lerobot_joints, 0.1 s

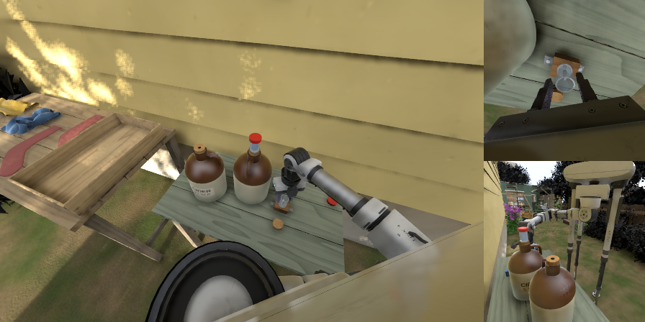R joints 107 85 -99 122 -97 89 -156, 504 -287 82, -8 1 -100, -14 -99 0, 45. Torso joints 598. Camera 245 -23 687, 63 -19 -75, -29 -96 0
{"j1.pos": 107.1, "j2.pos": 85.5, "j3.pos": -99.4, "j4.pos": 122.0, "j5.pos": -96.9, "j6.pos": 88.7, "j7.pos": -156.4, "grip.pos": 41, "t1.pos": 598.5}

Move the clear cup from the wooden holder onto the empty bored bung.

{"j1.pos": 107.1, "j2.pos": 85.5, "j3.pos": -99.5, "j4.pos": 122.0, "j5.pos": -97.0, "j6.pos": 88.7, "j7.pos": -156.5, "grip.pos": 29, "t1.pos": 598.5}
